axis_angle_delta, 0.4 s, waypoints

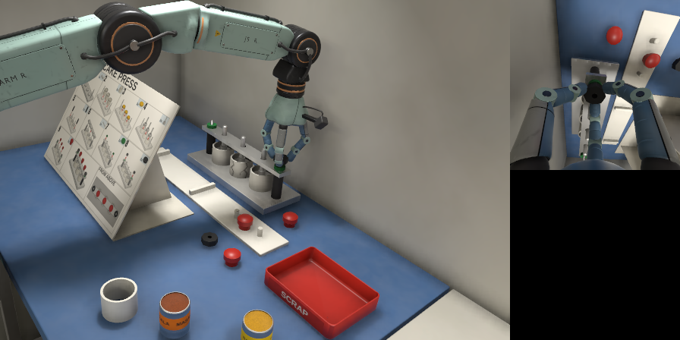R 672 -130 127, -1 1 -100, -92 38 1, 27, tips 0 -22 145, 19 10 145, -18 11 145. Base. Camera -19 -799 595, 60 65 -47, 76 -64 9

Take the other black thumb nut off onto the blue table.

position: 0.0 0.0 0.8; rotation: -0.06 -0.32 -0.95 0.9; gripper: 1.2; thumb: 0.0 1.3 -0.5; index: -1.6 -1.0 -0.8; middle: 1.4 -1.0 -0.7
base: 0.0 0.0 0.0
